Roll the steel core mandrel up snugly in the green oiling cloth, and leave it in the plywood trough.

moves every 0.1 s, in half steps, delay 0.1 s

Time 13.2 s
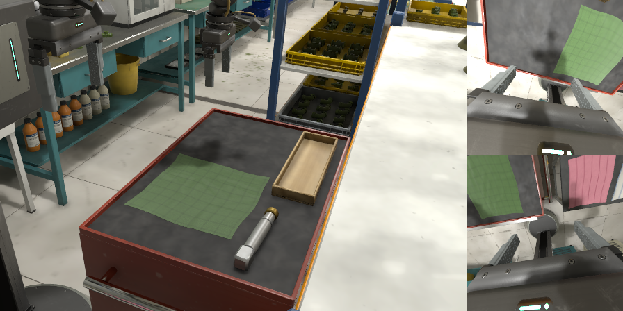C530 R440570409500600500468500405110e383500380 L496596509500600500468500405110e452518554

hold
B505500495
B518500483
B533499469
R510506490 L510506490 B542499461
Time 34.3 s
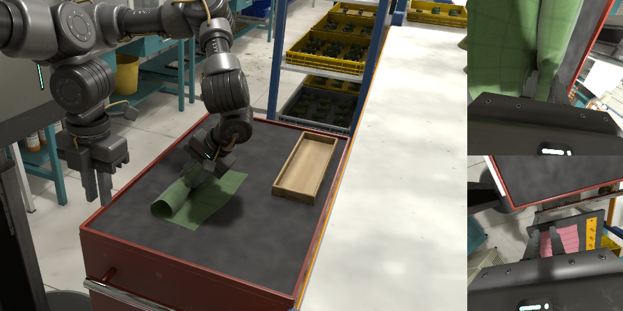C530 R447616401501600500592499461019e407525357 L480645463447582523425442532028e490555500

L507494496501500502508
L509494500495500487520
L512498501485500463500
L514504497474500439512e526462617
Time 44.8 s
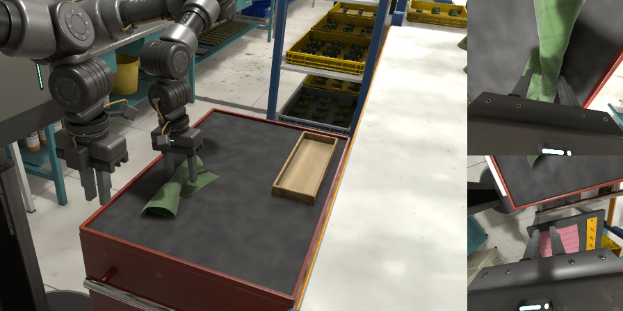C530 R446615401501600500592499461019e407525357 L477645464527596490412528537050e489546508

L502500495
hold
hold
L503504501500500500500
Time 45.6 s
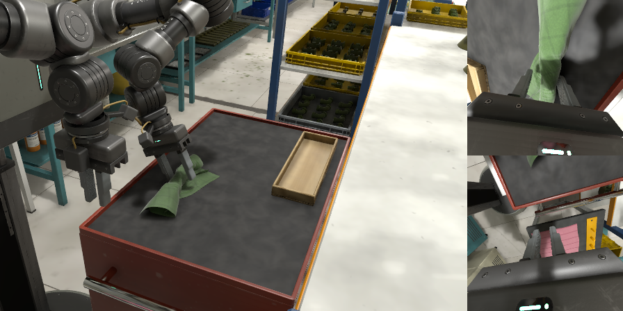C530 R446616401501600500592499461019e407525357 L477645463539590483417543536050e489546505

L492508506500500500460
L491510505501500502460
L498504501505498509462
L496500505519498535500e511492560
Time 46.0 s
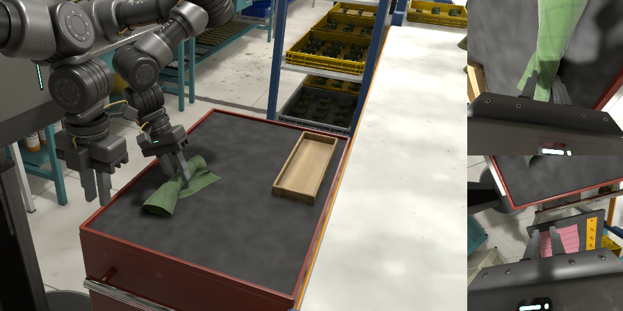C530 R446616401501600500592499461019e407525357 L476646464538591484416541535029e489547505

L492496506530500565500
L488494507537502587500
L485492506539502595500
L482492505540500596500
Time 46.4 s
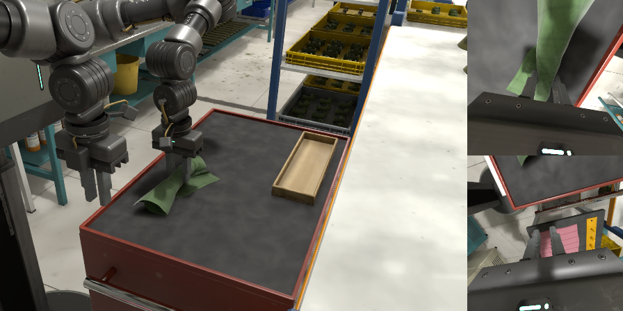C530 R447616401501600499592499461019e407525357 L475645466494600504408492539029e491547516

L483494502536500589500
L489494497524498562500e488532414
L497494495510498531510e488512443
L504494498501500506507
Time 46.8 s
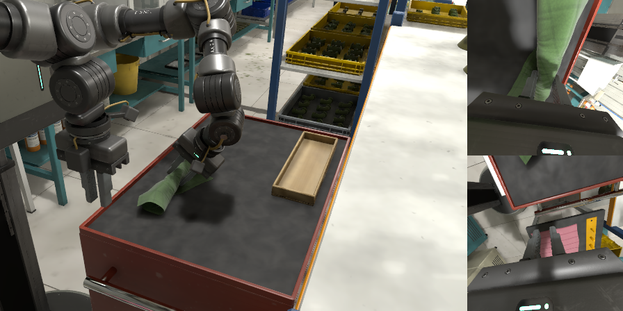C530 R447616401501600500592499461019e407525357 L473645466445580524426440531029e491556502

L508496498495500491519
L514500497486500465500
L515502494473500437516
L508510485466500419500e506460579
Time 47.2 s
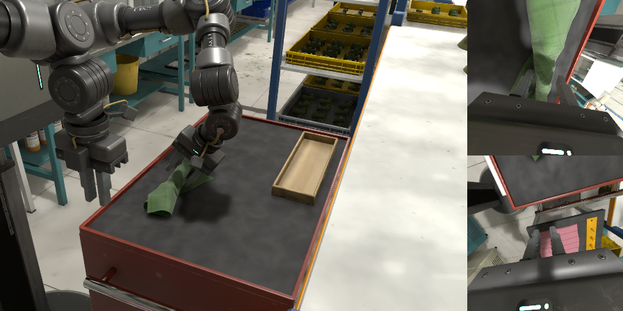C530 R446616401501600500592499461019e407525357 L474644465456588519419452534052e490553504

L495508473461500414500
L491510475470500435500
L496514484481500460500
L502514492492500481500
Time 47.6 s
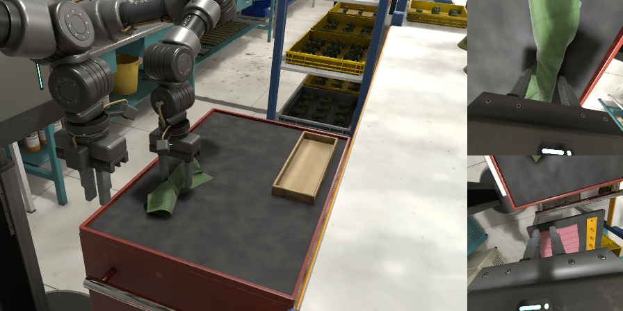C530 R446615401501600500592499461019e407525357 L474646461506600498408506539053e491548513

L504508498497500495497
hold
hold
hold
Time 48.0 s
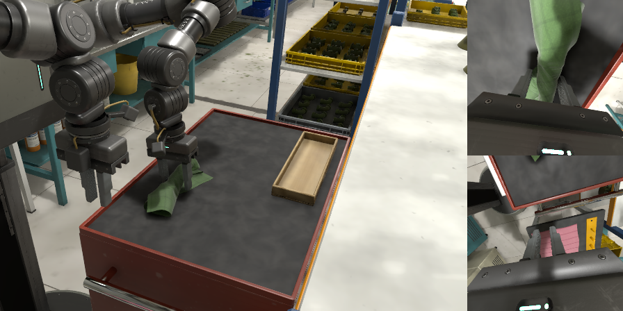C530 R447616401501600500592499461019e407525357 L474648461510599496408511539050e491548511

L500500500
hold
hold
hold
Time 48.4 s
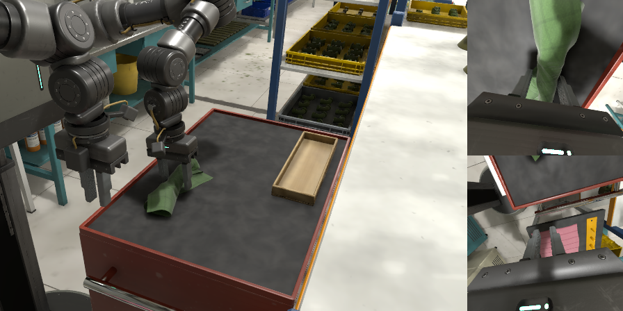C530 R447616401501600500592499461019e407525357 L474648461510599496408511539050e491548511

hold
hold
L506492528493500483500
L512484552487500466500
L509488547482500458500
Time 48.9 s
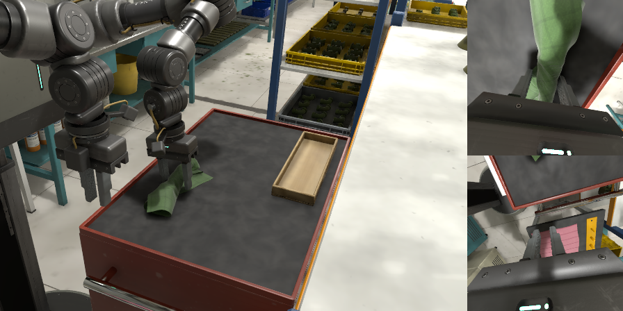C530 R447616401501600500592499461019e407525357 L475647464517598493409519538050e491547514

L503498519483500459460
L500504500488500473460
L502508495496502488460
L504510495500500500460
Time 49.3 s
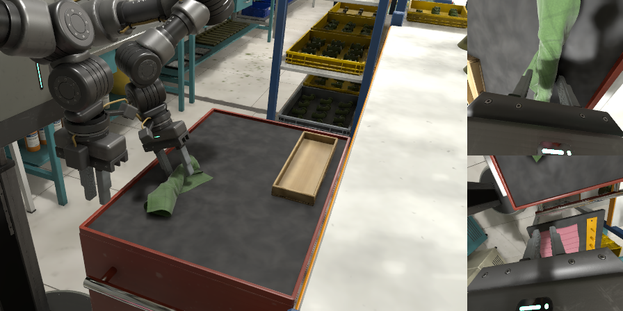C530 R446615401501600500592499461019e407525357 L475645468539590483417543535037e489547506

L504506500505500509490
L497502506517500536490e510496565
L491498509530500565490
L488496507537500587490
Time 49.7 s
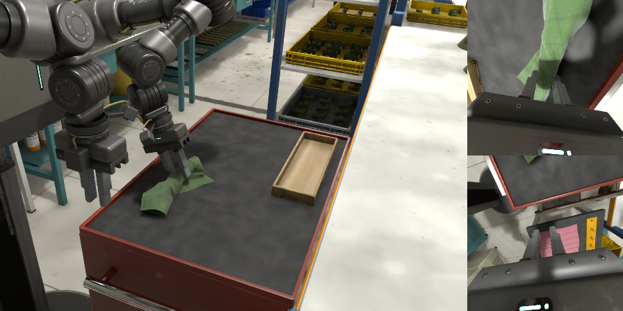C530 R446616401501600500592499461019e407525357 L476646468531594488413534537030e490546511

L485494506540500596500
L484494504540500596500
L483496502536500589500
L489496497524500562500e492528416
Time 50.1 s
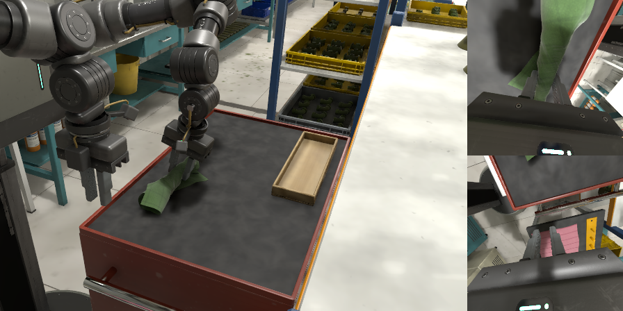C530 R447616401501600499592499461019e407525357 L473645470461591517416458535030e492554511

L497496495512500532510e490510444
L503498496502500508507
L508500498495500491515
L512506498486502465500
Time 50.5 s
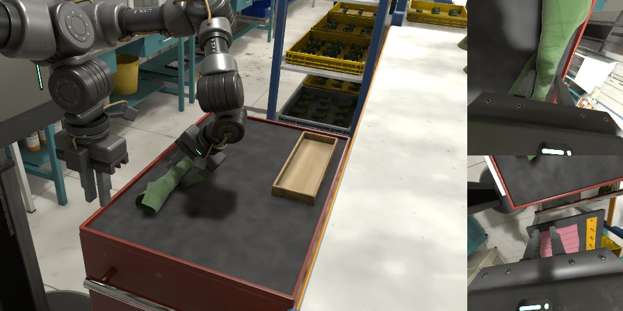C530 R446616401501600500592499461019e407525357 L473644469444579523427439531036e491555505

L518508495475502436511
L505512475465500417500
L491512453462500412495e493468508
L484514454468500431500e489476472
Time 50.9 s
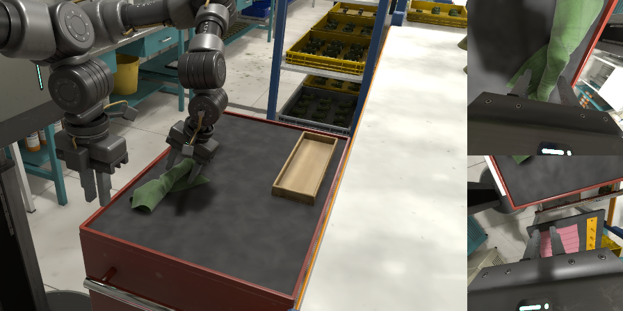C530 R447616401501600500592499461019e407525357 L474646467484598508409482538052e491549515

L492514472479500461500e494496472
L502512490491500482500
L504506500
hold
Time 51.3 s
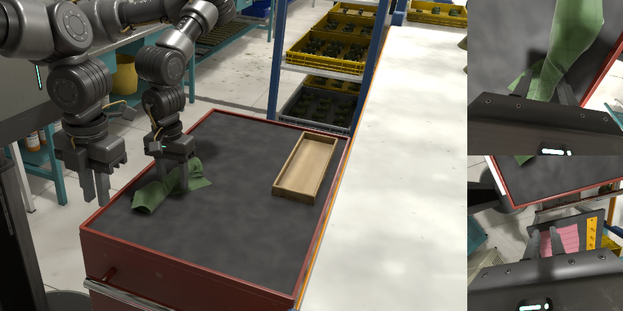C530 R446616401501600500592499461019e407525357 L472648461510599496409511539048e491548511

hold
L502504504500500500503
hold
hold
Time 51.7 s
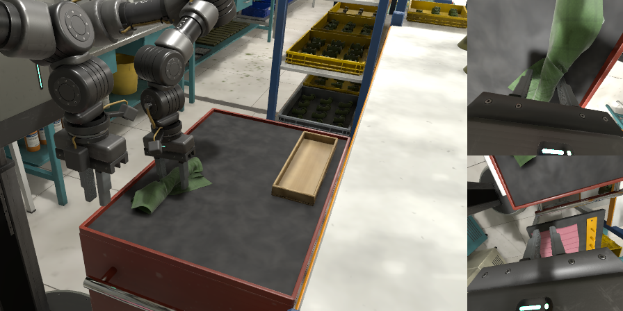C530 R446616401501600500592499461019e407525357 L473648462510599495409512539049e491548512

hold
hold
L497494511494512485500
L493486517488522468500
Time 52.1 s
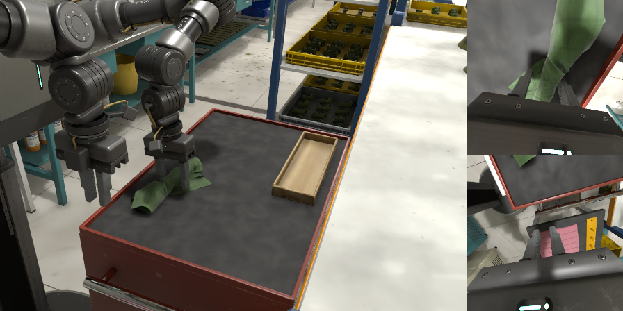C530 R447616401501600500592499461019e407525357 L473647462511599494409512539051e491548512

L495488516482520458500
L497496506478508459460
L499502498484502474460
L501508497495500491460
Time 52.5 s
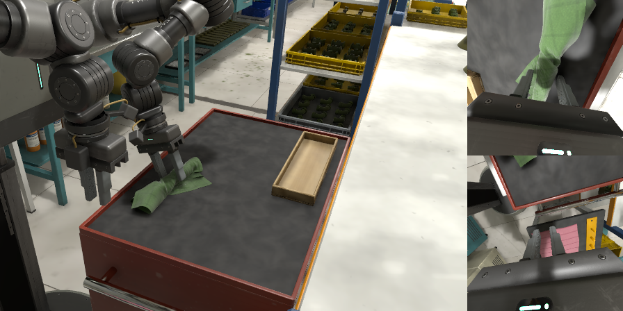C530 R446615401501600500592499461019e407525357 L471645464537590479421543544032e488546503

L504508498502500499490
L504508500506500508490
L506506499522500533490
L510502497536498560490e519504583
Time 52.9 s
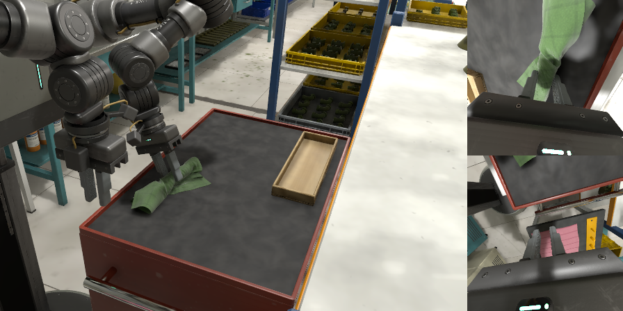C530 R446616401501600500592499461019e407525357 L472645464534592481420539545030e488546503

L512500496545500580500e515516553
L512498496546500586500e507530492
L507496496545500585500e496534432
L503496494543500577500e482526394
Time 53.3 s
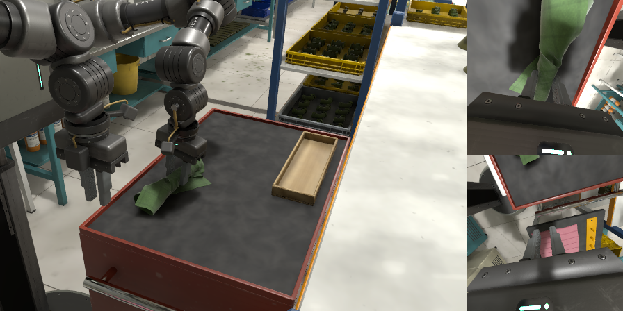C530 R447616401501600499592499461019e407525357 L474645463474595516417469547030e491550508

L502496495539500570500e460522356
L502494495529500555500
L504494491
L505496493501500506510
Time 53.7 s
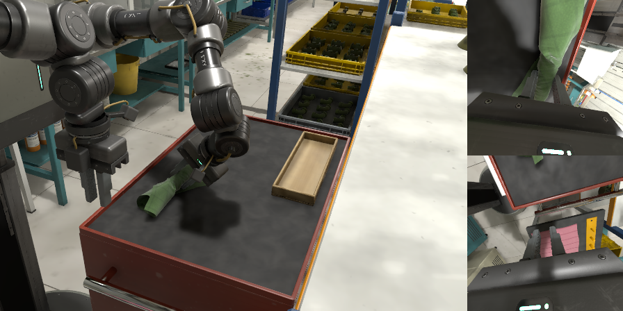C530 R447616401501600500592499461019e407525357 L475644462442574534435433536030e483555484

L506496494495500496507
L508498498488500482519
L508500498475500457500
L509498495463500438524e537456632
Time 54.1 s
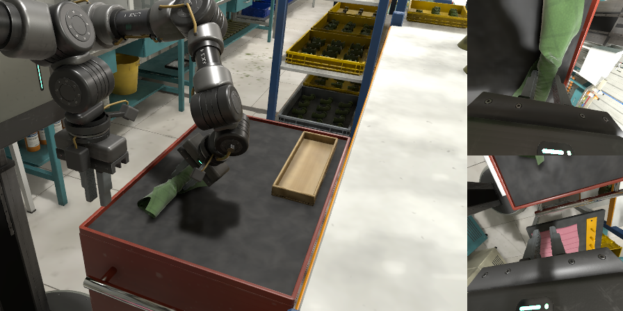C530 R447616401501600500592499461019e407525357 L476644462449581530430441539034e485554488

L506504494455500424500e523458619
L503502496450500415513e509462588
L502504495449500414500
L502504495452500419500
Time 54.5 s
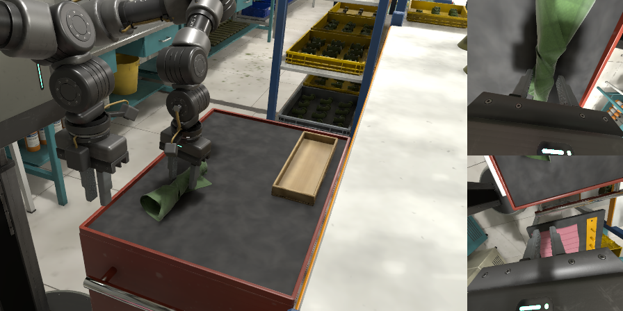C530 R446615401501600500592499461019e407525357 L477645461508600497413509549050e490545512

L502504495460500433500e489498449
L503502496476502463500
L503502496
L504506495
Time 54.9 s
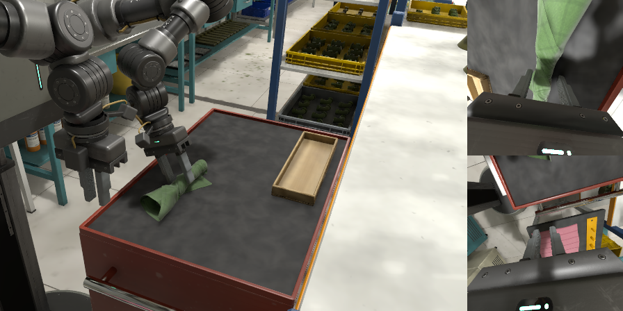C530 R446615401501600500592499461019e407525357 L477645461537590479422543545050e488544506

hold
L504506495500500500460
L506508494499500498460
L507512492499500498460
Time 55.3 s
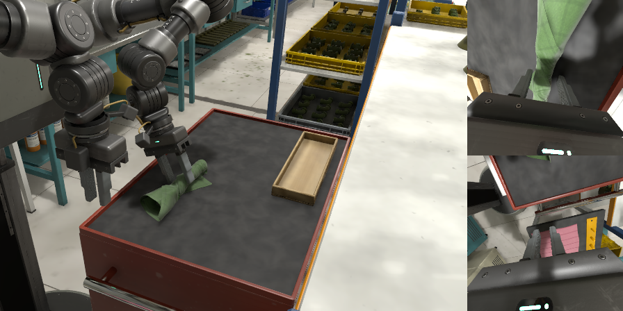C530 R446616401501600500592499461019e407525357 L477645461537591479421542545049e488544506

L509512491500498500500
L506508494503498505465
L506506499517500527500
L508502498534500555500
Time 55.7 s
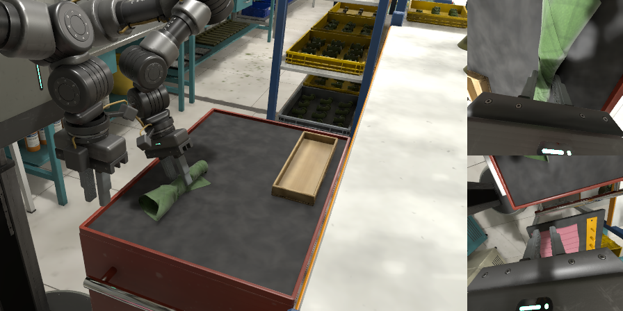C530 R446616401501600500592499461019e407525357 L478646460531593483419536546030e489545509

L510498497542500575500
L509494495545500580500
L507492496544500578500
L504492495538500566500
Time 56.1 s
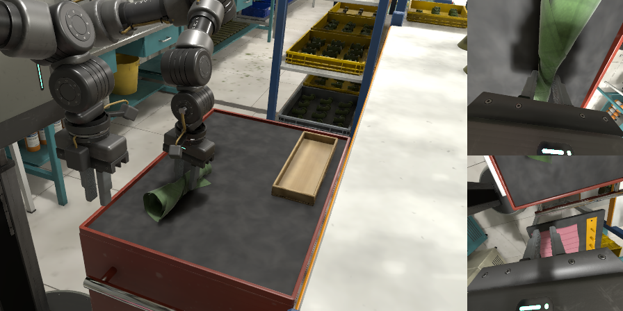C530 R447616401501600499592499461019e407525357 L480645460478597514416474548030e490549506

L500494496528500553500
L499494498524500546500e463524388
L501492502526500545500
L504490495519500531500e441548373
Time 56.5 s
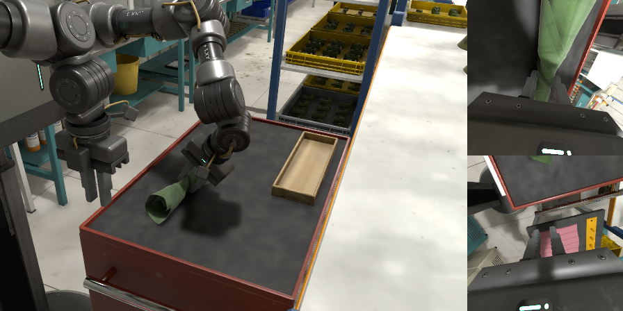C530 R447616401501600499592499461019e407525357 L480645460446578531432438539030e483555483

L502494490508500514510e462540425
L501496493500500500506e493520483
L505496497494500494519e512498518
L512502496489502483500e534484559
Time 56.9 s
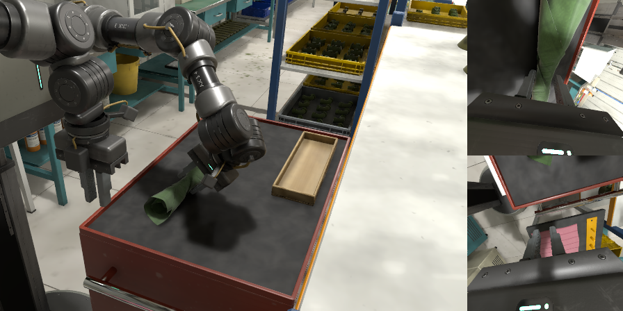C530 R446615401501600500592499461019e407525357 L480643459442575533435434536040e478561474

L512504496485500472500e550468602
L512506493478500462500e550468616
L512504493477500460500
L510502493473500458504
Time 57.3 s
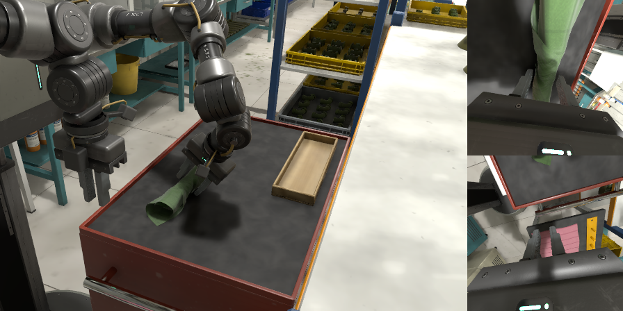C530 R447616401501600500592499461019e407525357 L482644458462589523422455544049e488555495

L502506492467500443500
L496510488459500431500
L494512489463500438500
L499514494476500463500
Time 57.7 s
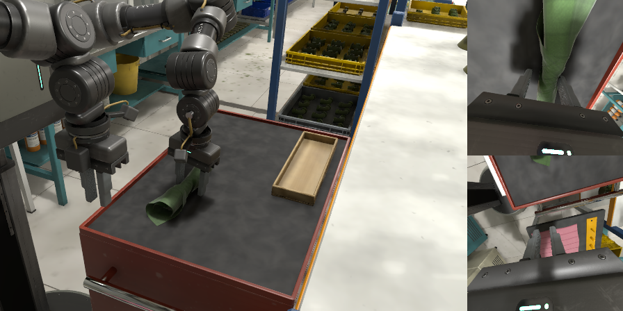C530 R447616401501600500592499461019e407525357 L482646456498600502413497549052e491552509

L503514496489500483500
hold
L502504499499500498497
L500504500
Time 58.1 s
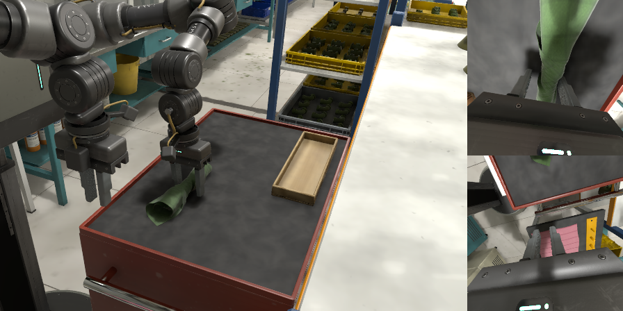C530 R447616401501600500592499461019e407525357 L482648456510599495413511549052e492553512

hold
hold
hold
L497504504500486500460
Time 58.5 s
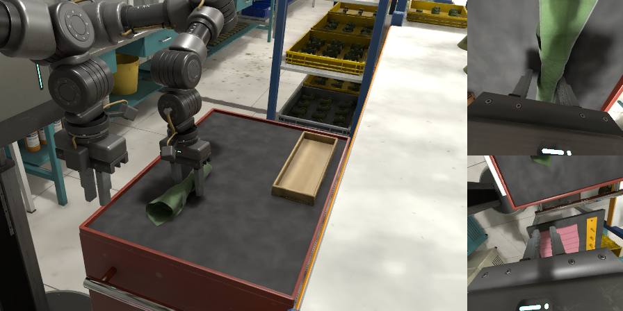C530 R446616401501600500592499461019e407525357 L482648456510599494413511549049e492553512

L494506506500474500460e498498492
L496504505501478502465
L499502503502490504500
L501498502
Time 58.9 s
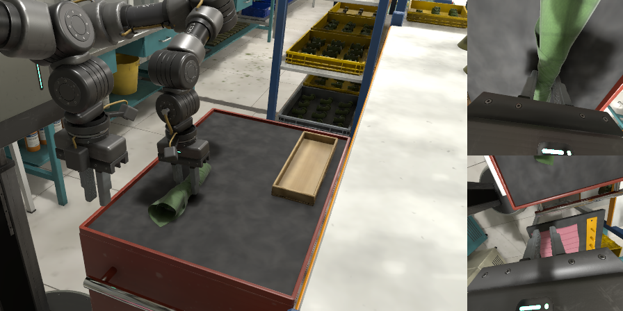C530 R446616401501600500592499461019e407525357 L481648457510599496408511538030e492552511

L501490502500500500500
L500468500499500498500
L502442499
L511420503498500496500
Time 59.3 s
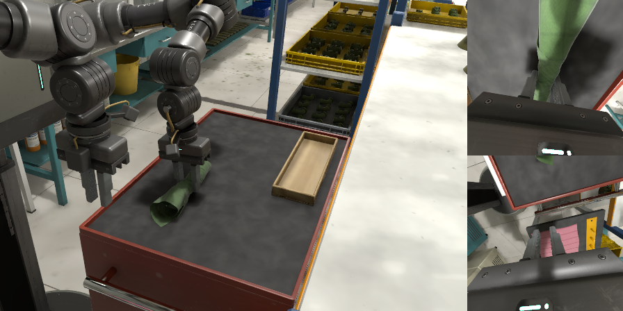C530 R447616401501600500592499461019e407525357 L482645457510599496408510538030e492551512

L526408511499500494500e479428529
L560430523496500488500e480436540
L591460531494500485500e491464555
L612484540493498483500e502496563
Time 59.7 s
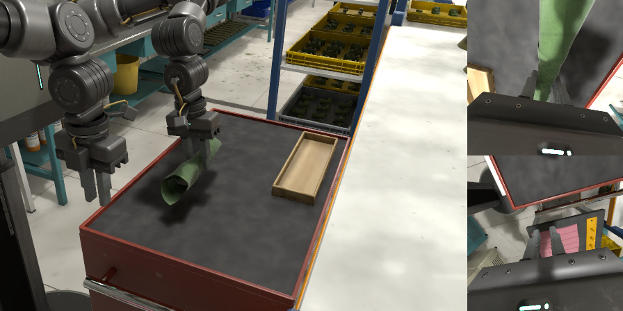C530 R446616401501600500592499461019e407525357 L493630460516598494409518537030e488538521

L619490541491500482500e507516564
L617492542492500481500
L615492541492500481500
L612492540492500481500
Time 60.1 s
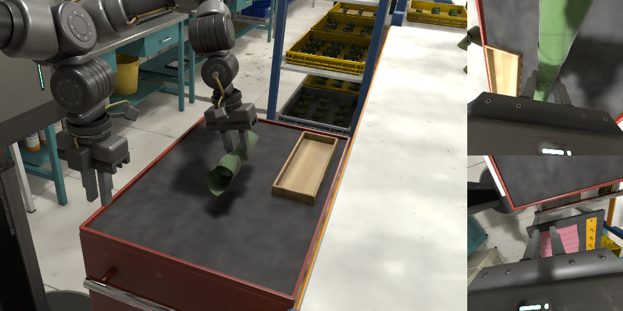C530 R447616401501600500592499461019e407525357 L517630469528595489412530536030e490542533

L613490537492500481500
L616490538492500481500
L616490540492500481500e501516531
L615490541492500481500e502520529
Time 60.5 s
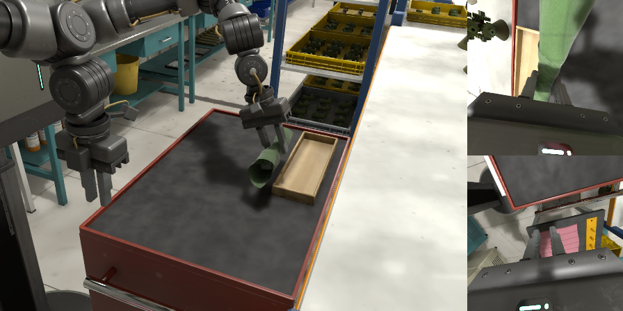C530 R447616401501600500592499461019e407525357 L541630477539591484416542534030e490547542

L614486539492498481500e502520521
L607490538492498481500e504524516
L596496535493500483500e505524509
L565512524495500487500e506526503
